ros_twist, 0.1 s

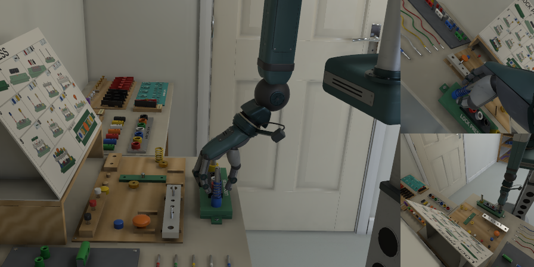R 95 451 68, 0 0 -100, 12 99 0, 33, tips 15 23 125, 24 71 126, 6 71 125. Base. Camera -768 759 558, 89 -27 -37, -28 -96 3

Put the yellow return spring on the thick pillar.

twist: {linear: {x: 0.025, y: 0.006, z: 0.059}, angular: {x: 0.00, y: 0.00, z: -0.04}}
gripper: {position: 0.033}
thumb: {thumb_x: 0.000, thumb_y: 0.000, thumb_z: 0.000}
index: {index_x: 0.000, index_y: 0.000, index_z: 0.000}
middle: {middle_x: 0.000, middle_y: 0.000, middle_z: 0.000}
cmd_vel: {linear: {x: 0.000, y: 0.000}, angular: {z: 0.00}}
